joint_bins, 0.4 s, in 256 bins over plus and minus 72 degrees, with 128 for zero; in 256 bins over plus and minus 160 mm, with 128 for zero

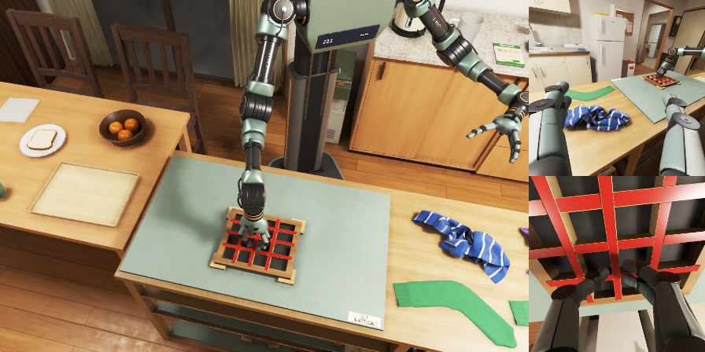R joints 33 24 48 21 -73 -74, 593 -477 52, 18 -5 -98, 53 85 6, 19, tips 0 -19 146, 12 16 147, -12 17 146. L joints 17 40 65 122 -74 -1, 590 347 283, 52 -85 -11, -85 -52 1, 126, tips 0 75 145, 12 -74 147, -12 -74 147. Torso joints 826. Base. Camera 1222 -636 1290, -58 18 -80, 29 96 0

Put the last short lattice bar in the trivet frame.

123 131 146 131 115 133 61 128 123 128 128 135 128 128 134 128 128 128 128 128 128 128 255 128 128 128 128 128 128 128 128 128 128 128 128 128
